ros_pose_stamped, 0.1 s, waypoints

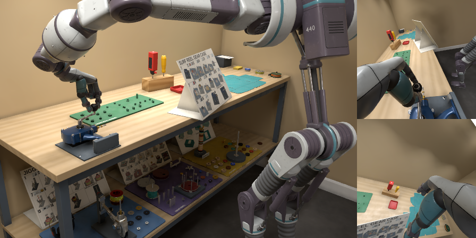R 597 68 567, 0 0 -100, 100 0 0, 119, tips 21 -14 152, 30 130 154, 6 130 155. L 341 733 135, -26 -20 -94, -63 78 1, 14, tips 21 -34 153, 23 -81 154, 9 -56 79. Base. Camera -923 989 584, 83 -42 -37, -44 -90 3
right_pose: {position: {x: 0.5971, y: 0.0676, z: 0.5670}, orientation: {x: 0.708, y: 0.707, z: 0.001, w: 0.001}}
right_gripper: {position: 0.1190}
right_thumb: {thumb_x: 0.0213, thumb_y: -0.0136, thumb_z: 0.1519}
right_index: {index_x: 0.0299, index_y: 0.1296, index_z: 0.1536}
right_middle: {middle_x: 0.0058, middle_y: 0.1303, middle_z: 0.1545}
left_pose: {position: {x: 0.3405, y: 0.7333, z: 0.1352}, orientation: {x: 0.329, y: -0.929, z: 0.053, w: 0.159}}
left_gripper: {position: 0.0141}
left_thumb: {thumb_x: 0.0213, thumb_y: -0.0340, thumb_z: 0.1526}
left_index: {index_x: 0.0231, index_y: -0.0810, index_z: 0.1541}
left_middle: {middle_x: 0.0087, middle_y: -0.0558, middle_z: 0.0785}
base: {forward: 0.0000, left: 0.0000, turn_left: 0.000}

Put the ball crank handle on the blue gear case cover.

right_pose: {position: {x: 0.5972, y: 0.0676, z: 0.5667}, orientation: {x: 0.707, y: 0.707, z: 0.000, w: 0.000}}
right_thumb: {thumb_x: 0.0212, thumb_y: -0.0135, thumb_z: 0.1519}
left_pose: {position: {x: 0.3406, y: 0.7333, z: 0.1323}, orientation: {x: 0.333, y: -0.928, z: 0.057, w: 0.156}}
left_gripper: {position: 0.0009}
left_thumb: {thumb_x: 0.0224, thumb_y: -0.0492, thumb_z: 0.1488}
left_index: {index_x: 0.0252, index_y: -0.0664, index_z: 0.1499}
left_middle: {middle_x: 0.0088, middle_y: -0.0559, middle_z: 0.0785}
base: {forward: -0.0004, left: 0.0003, turn_left: 0.001}
